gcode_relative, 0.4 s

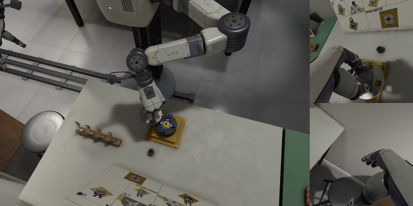R 540 -253 290, 0 0 -100, 100 0 0, 96, tips 15 -12 123, 21 106 124, 4 106 125, -13 107 122, -28 104 102. L 537 273 120, 1 -1 -100, -73 -69 0, 22, tips 15 -26 124, 24 -62 126, 6 -64 125, -10 -43 56, -22 -42 51. Camera 850 448 834, -44 -21 -87, -32 94 -7

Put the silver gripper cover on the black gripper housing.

T2 G91 G1 X1.7 Y54.9 Z-11.8 A0.1 B-0.2 C4.1 S7.1
